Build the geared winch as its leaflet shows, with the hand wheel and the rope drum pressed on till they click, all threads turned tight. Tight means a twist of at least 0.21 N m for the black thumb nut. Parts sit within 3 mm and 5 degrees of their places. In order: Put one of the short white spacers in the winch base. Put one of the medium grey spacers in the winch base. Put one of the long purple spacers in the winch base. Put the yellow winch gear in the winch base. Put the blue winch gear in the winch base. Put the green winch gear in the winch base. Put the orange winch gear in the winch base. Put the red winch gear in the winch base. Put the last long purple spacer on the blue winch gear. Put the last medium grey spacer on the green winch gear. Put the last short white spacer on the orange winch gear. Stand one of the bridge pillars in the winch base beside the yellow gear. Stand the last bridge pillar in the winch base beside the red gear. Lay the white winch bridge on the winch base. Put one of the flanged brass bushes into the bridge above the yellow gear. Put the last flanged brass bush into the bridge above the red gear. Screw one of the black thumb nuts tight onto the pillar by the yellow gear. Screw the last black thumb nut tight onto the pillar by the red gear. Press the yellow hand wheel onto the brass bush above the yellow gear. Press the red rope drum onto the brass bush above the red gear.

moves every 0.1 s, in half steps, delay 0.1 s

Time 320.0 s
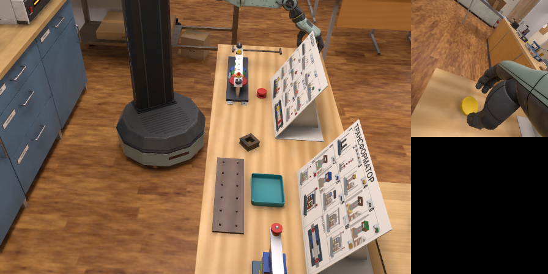C542 R631748700500600500592500460062t519516649i530596650m508597650r487548580e518682728

hold
R496514501
R494528503
R496534501
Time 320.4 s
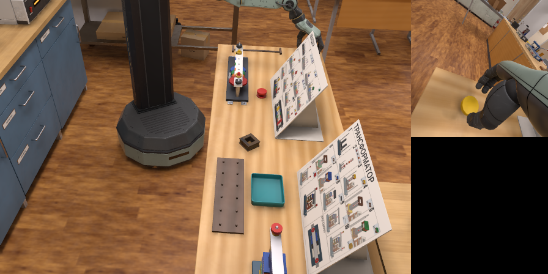C542 R631751700500600500592500460062t519516649i530596650m508597650r487548580e518683728

R499532501t500504500i500498500m500498500
R500526500t500507500i500495500m500495500
R500518500501498499500m500495500
Rt500505500i500495500m500495500
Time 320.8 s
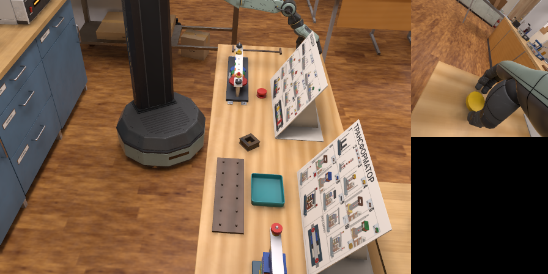C542 R631757701500600500592500460052t519522649i530592650m508592650r487548580e519681728

R499502499500500500500t500504500i500495500m500495500
Ri500495500m500495500
Rt500504500i500495500m500495500
Rt500499500i500499500m500495500
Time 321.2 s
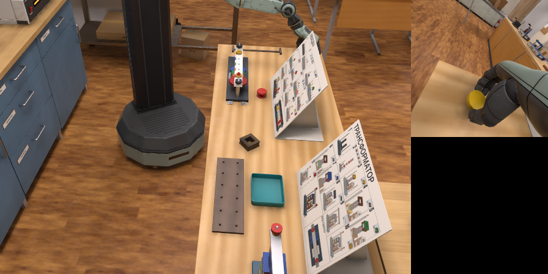C542 R631757700500600500592500460044t519524649i531587650m508587650r487548580e519681728

Rt501505499i500497499m500498499
Rt501516497i499493499m500494498r500501497
Rt502527493i499488497m499490496r500500496
R497498500t502528493i499486497m499488496
R486482497500502500500t503528493i499485497m500486496r500500497
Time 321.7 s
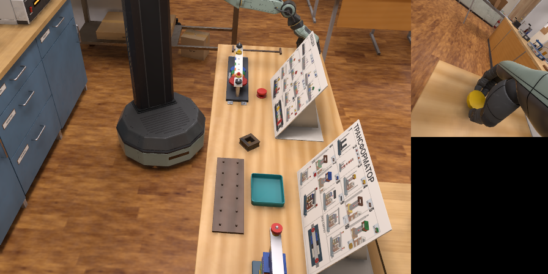C542 R630757700500600500592500460040t519527648i531586650m508586650r487548576e519682728

R476466493r500500497
R469458491500504500500r500500497
R455462488r500501497
R444470485500504500500r500501497
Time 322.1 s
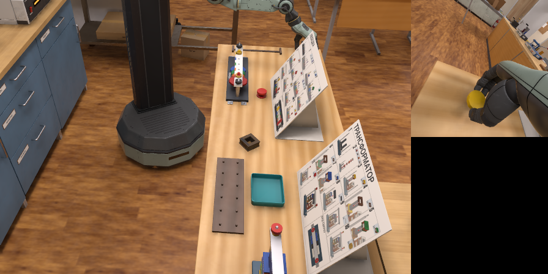C542 R626751699500600500591500459040t519526649i531586650m509585650r487548573e513689728

R435472483501506501500
R424472480501508501500r500501497
R414472478501508501500
R407474477500508503500
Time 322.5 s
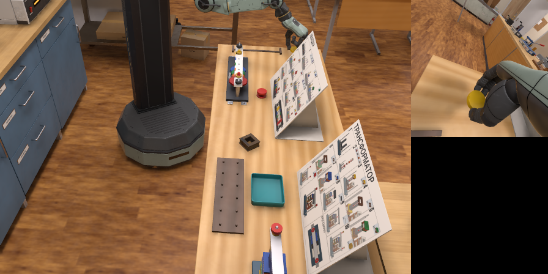C542 R612744696501600500589499455040t519526649i531585650m509585650r487550570e500700729

R403474475500508503500r500502499
R400476472500508503500
R400476472500508503500
R398476474500508503500
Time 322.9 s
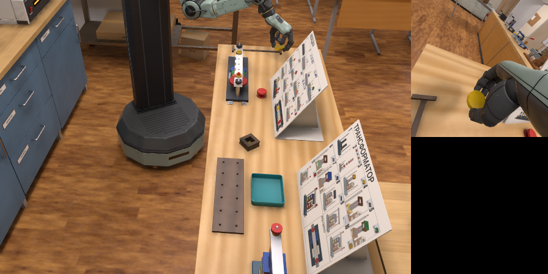C542 R590738690501600500586499449040t519526649i531585650m509585650r487552568e485709730

R398476474500508503500
R398476474501508501500
R398478474503508503500
R400480472501510504500
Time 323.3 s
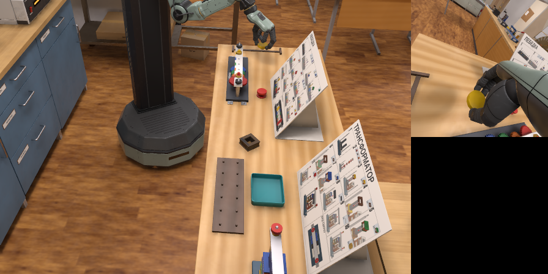C542 R565732684501600500582499443040t519526649i531585650m509585650r487552568e468716732

R404484474500510503500
R417492478500506503500
R435502483500504503500
R463506488500504503500
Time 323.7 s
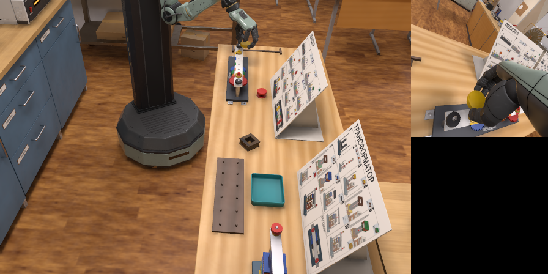C542 R547730679501600500579499439040t519526649i531585650m509585650r487552568e459719734

R487504496
hold
hold
hold
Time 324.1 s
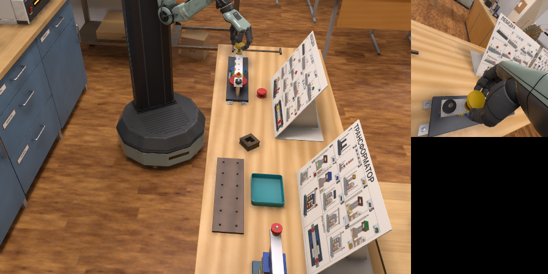C542 R542730678500600500578500438040t519526649i531585650m509585650r487552568e456719735

R499502499
R499506499
R500508500
R500508500
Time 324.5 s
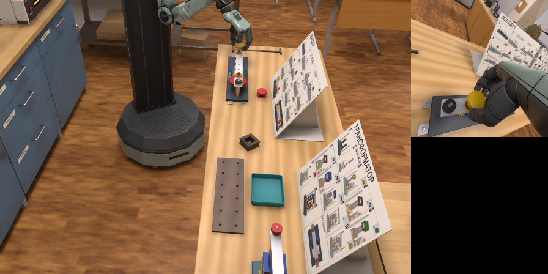C542 R542731678500600500578500438040t519526649i531585650m509585650r487552568e456719735

R500508500
R500508500
R500506500
Rt504528492i497485496
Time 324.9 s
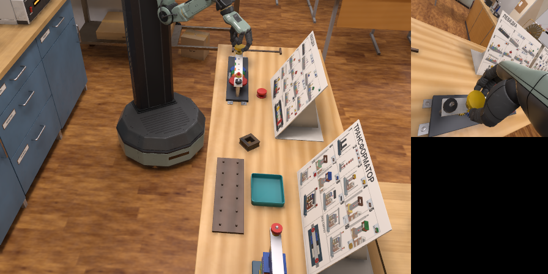C542 R542733678500600500578500438040t519526649i531585650m509585650r487552568e456719736

hold
hold
R500502500t504531491i498484496m499486495
R500506500t504533490i498482495m499484494
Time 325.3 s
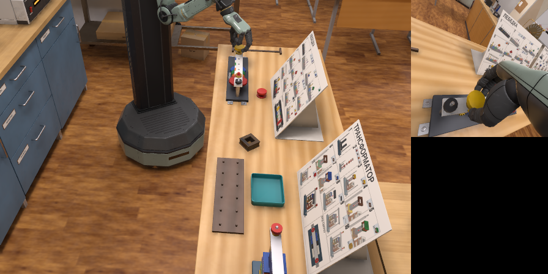C542 R542733678500600500578500438040t520526648i530586650m509585650r487552568e455719736

R500510500t503534490
R500510500
R499510501
R500514500
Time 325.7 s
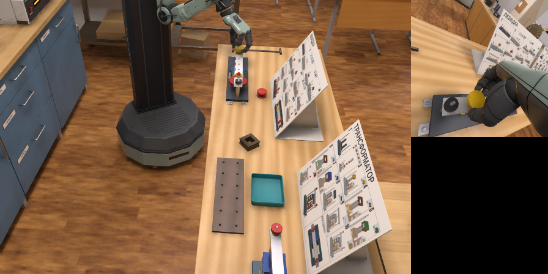C542 R542734678500600500578500438040t520526649i530585650m508584649r487552568e455720736

R500516500
R500520500
R500524500
R500526500
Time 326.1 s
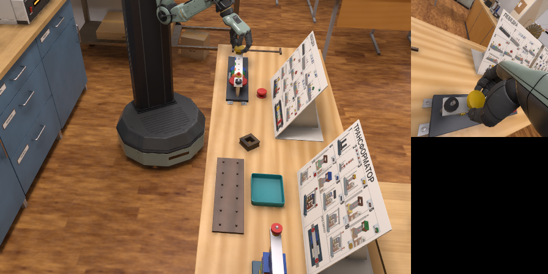C542 R542735678500600500578499438040t520526649i530585650m508584649r487552568e455720736

hold
hold
R500518500
R500512500
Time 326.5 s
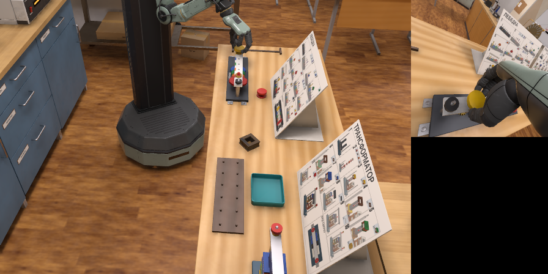C542 R542735678500600500578500438040t520526649i530585650m508584649r487552568e455720736

R500506500
R500502500t502526493i499487497m500489496
Rt500509498i500496499m500496499
Rt500499500i500501500m500500499
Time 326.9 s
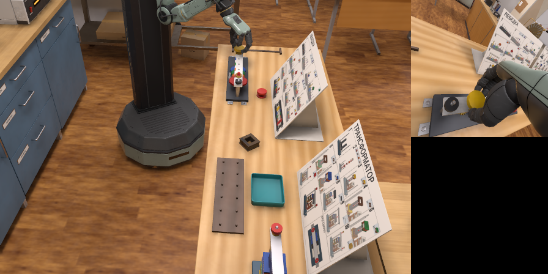C542 R542735678500600500578500438041t520525649i531586650m508585649r487552568e455720736

Rm500501500
hold
Rt500499500i500501500m500501500
Rt500498500i500503500m500503500
Rt500493500i500507500m500507500r500498503
R500502500t500493500i500509500m500509500r500499506
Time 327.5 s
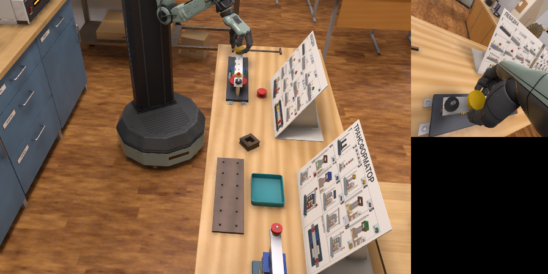C542 R542735678500600500578500438050t520521649i531590650m508589649r487551568e455720736

Rt500496500i500505500m500506500r500499506
R500494497i500501500r500499507
R504468487500504500500
R510446473500512500500r500498504
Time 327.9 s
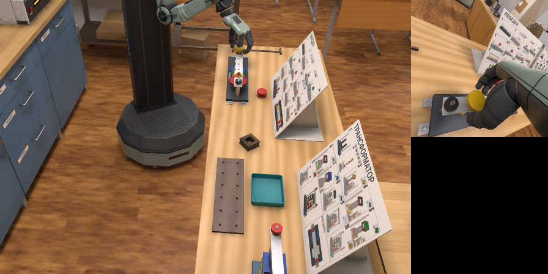C542 R543732677500600500577500437059t520517649i531595650m508595649r487549577e456719735

R523460444500520500500
R535486415500526500500r500499502
R537508404500530500500r500500501
R537522404500532500500
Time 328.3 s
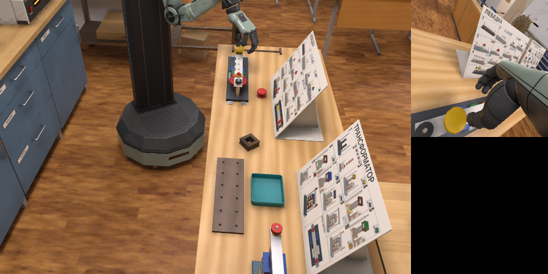C542 R549728661500600501564501423059t520517649i531595650m508595649r487548580e468715725

R536530406499532499500
R536532406497532500500
R537536407497532500500
R537538410496530499500
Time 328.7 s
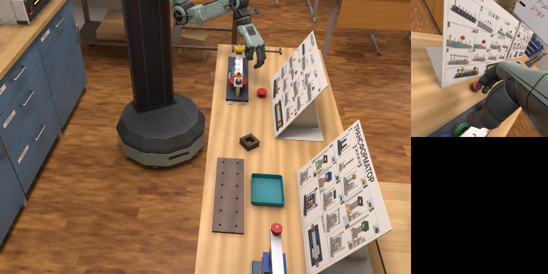C542 R557735640499600502544502410059t520517649i531595650m508595649r487548580e479708715

R533538414496528499500
R530538420496528499500
R525538434497524500500
R520536452499518499500
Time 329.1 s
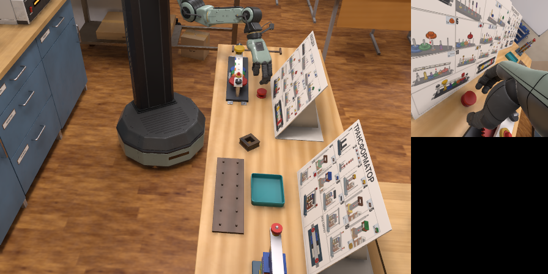C542 R564742624499600501526501404059t520517649i531595650m508595649r487548580e486702707

R513524473497510497500
R503510492
hold
hold
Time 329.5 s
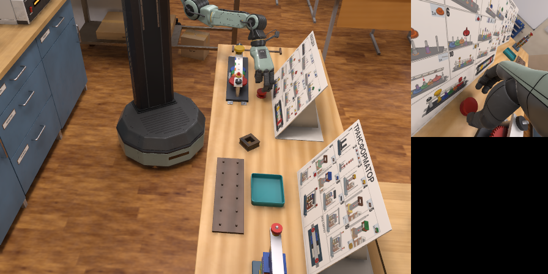C542 R566746619500600501520501402059t520517649i531595650m508595649r487548580e490697703

hold
hold
R500502500
R500502500
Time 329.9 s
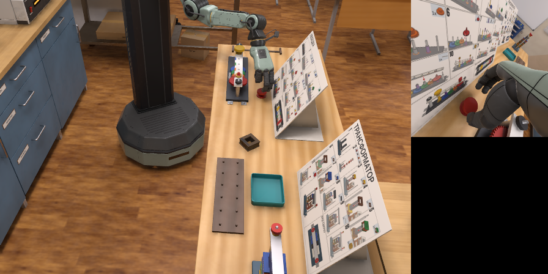C542 R566746619500600500520500402059t520517649i531595650m508595649r487548580e490697704

hold
hold
R501514501
R500526503
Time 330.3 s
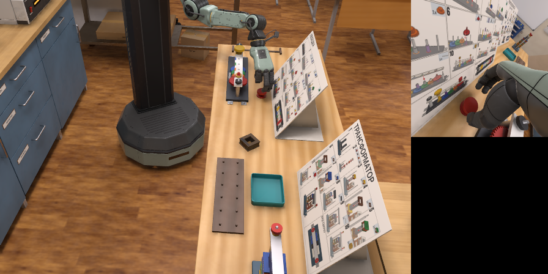C542 R566748619500600500521500402059t520517649i531595650m508595649r487548580e490697704

R499530501
R499530501t499502500i500499500m500499500
R500526500t499505500i500495500m500496500
R500520500
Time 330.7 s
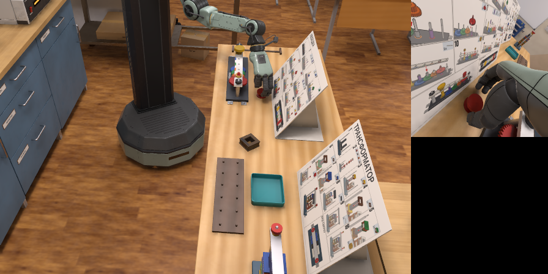C542 R566754619500600500520500402058t520518649i531594650m508595649r487548580e490698704

R500510500500502500500t500505500i500495500m500496501
Rt500504500i500496500m500496501
Rt500504500i500496500m500496500
Rt500504500i500496500m500494500
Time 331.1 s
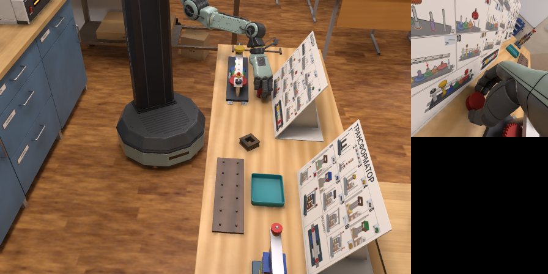C542 R566756619500600500520500402045t519524649i531587650m508588650r487548580e490698704

Rt500504500i500496500m500495500
Rt500504500i500496500m500495500
Rt500499500i500496500m500499500
Rt500505499i500499500m500497499
Rt501516497i499495499m500493498r500501497
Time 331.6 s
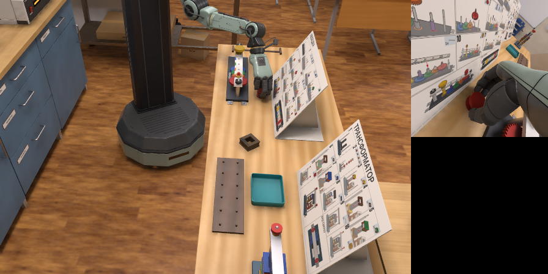C542 R566756619500600500520500402039t519526649i531583650m508584650r487548580e490698704

Rt502526493i499490497m500489496r500500496
R500498500m500488496
Rt502524494i499488497m499487496r500500497
Rm499486495r500500497
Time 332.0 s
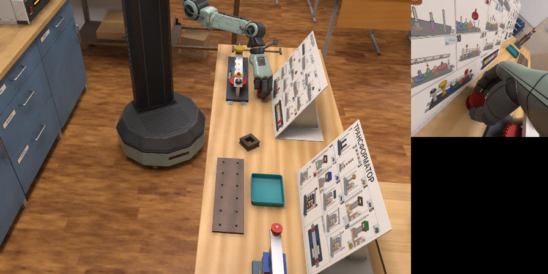C542 R566756619500600500520500402035t520529648i531583650m508584650r487548576e490698704

Rt502525493i498487497r500500497
Rr500501497
Rt502526493r500501497
R497480500500498500500t503527492m500486495r500501497
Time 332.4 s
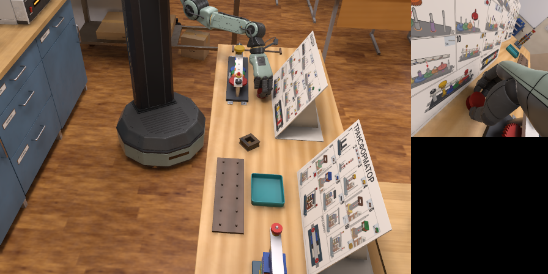C542 R566755619500600500520500402035t519529648i531582650m508583650r487549572e490698704

R496448501500496500500r500501497
R486422506500492500500
R472410508500486500500
R456414512500482500500t502527492i498486496r500502499
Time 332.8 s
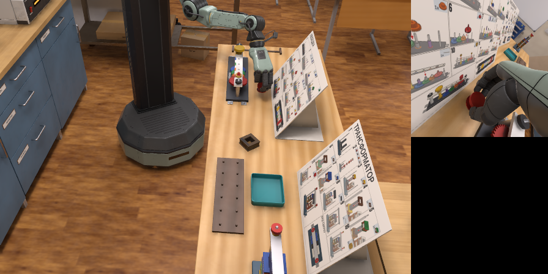C542 R564743620500600500525500403035t520529648i531582650m508583650r487550569e487700705

R440426517501478501500
R429440522501474501500
R418454525501472501500
R421478525501476501500
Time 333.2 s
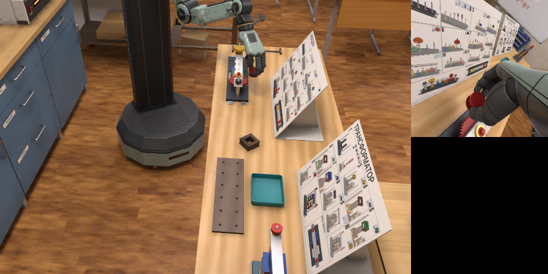C542 R550727624500600499541499409034t520529648i531582650m508583650r487552568e477706708

R442508518501482501500
R465522510501488501500
R486516503
R497504500503498500500
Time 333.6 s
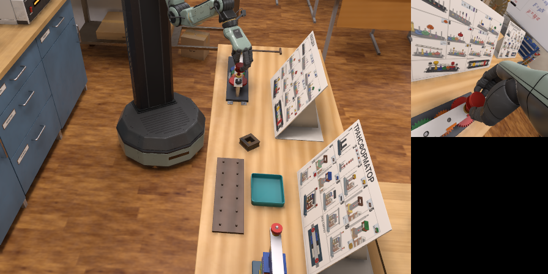C542 R539728628500600499552499414034t520529648i531582650m508583650r487552568e470710711

hold
R500500500501500501500
R500500500
R500502500
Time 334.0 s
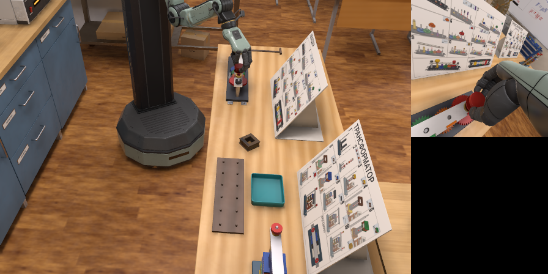C542 R539729628500600500553500415034t520529648i531582650m508583650r487552568e470710710

R499506501
R497510503
R499508501
R500508500
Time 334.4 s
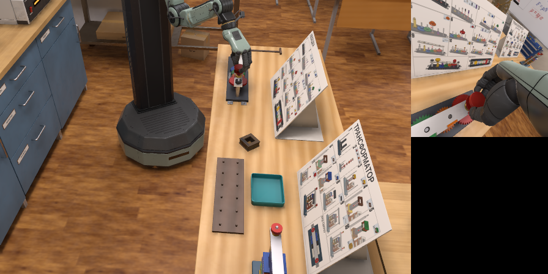C542 R539730628500600500553501415034t520529648i531582650m508583650r487552568e470710711

R500508500
R499508501
hold
hold
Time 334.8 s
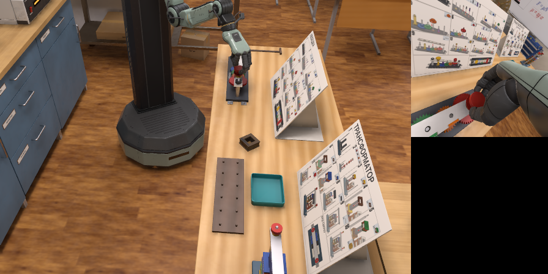C542 R539732628500600501553501415034t520529648i531582650m508583650r487552568e469710711

hold
R501504499t502530491i498485496m500484495
R501506499t503532490i498484496m500483494
R500508500t503533490
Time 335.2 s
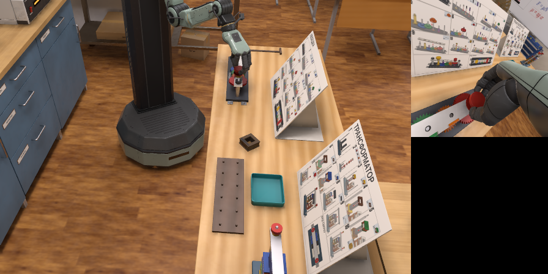C542 R539732628500600500552501415034t520529648i531582650m508583650r487552568e469711711

R499508501t503533489
R499510501i497484495
R500512500
R500516500
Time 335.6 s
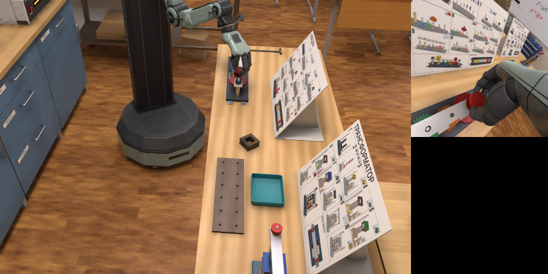C542 R539733628500600500552500415034t519529648i531582650m509583650r487552568e469711712

R499520501
R499522501
R497526500
hold
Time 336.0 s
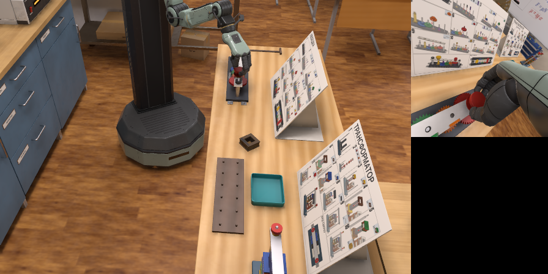C542 R539734628501600500552499415034t519529648i531582649m509583650r487552568e469711712

hold
R500516500
R499510501
R497504500
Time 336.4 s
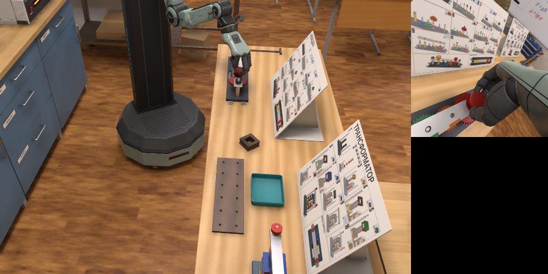C542 R539734628500600500552500415034t519529648i531582649m509583650r487552568e469711712

R497502500t503526493i499488497m499487496
R500502500t501509498i499496499m500496499
Rt500499500i499500500m501500500
Ri499501500m500501500
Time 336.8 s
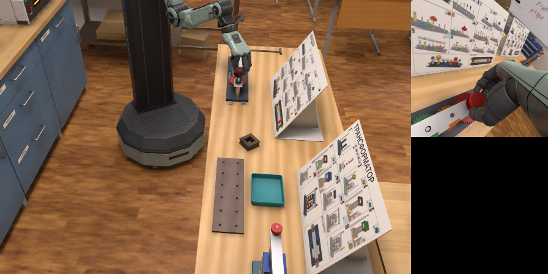C542 R539733628500600500553500415036t519528648i531582649m508583650r487552568e469711712

Ri500501500
Rt500500499i500501500m500501500
Rt500498500i500503500m500503500
Rt500493500i500507500m500507500r500498503
Rt500492500i500510500m500509499r500497507
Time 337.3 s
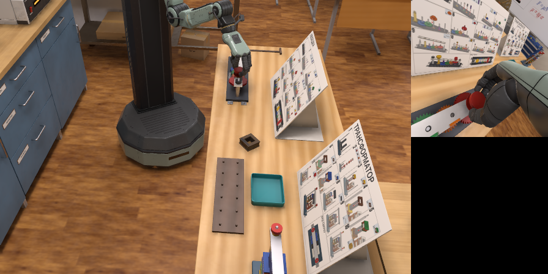C542 R539734628500600500552501415042t519525648i531586650m509587650r487552568e469711712

Rt500495500i500506500m500505500r500497508
Ri500502500r500499507
R500490500t500499500i500501500m500501500r500499505
R499462501t500495500i500504500m500505500
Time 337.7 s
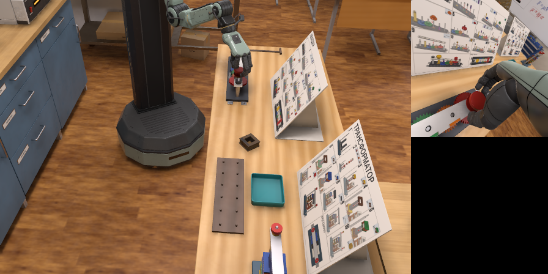C542 R539733628500600500552501415056t519519648i531593650m509593650r487549578e469711712

R496432504t500493500i500507500m500507500
R490414513r500500501
R479414524
R466424539
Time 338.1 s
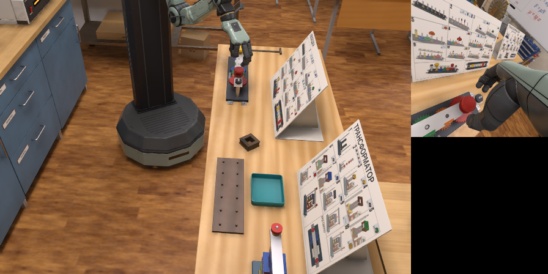C542 R537718630500600500552500415068t519513648i531600650m509600650r487548579e471709709

R459442549
R461462549
R469478539501500501500
R483492520
